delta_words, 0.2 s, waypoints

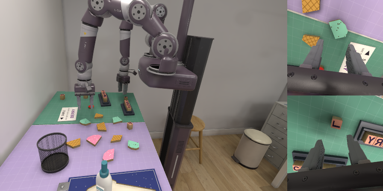R -105 417 1014, 0 100 0, 65 0 -76, 49. L -265 406 723, 0 100 0, -94 0 -35, 49. Base. Camera 1392, 4 39 92, 99 -11 0

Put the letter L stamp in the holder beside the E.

R right 22 down 12 away 12 cw 16 L right 0 tipaway 0 B500500500
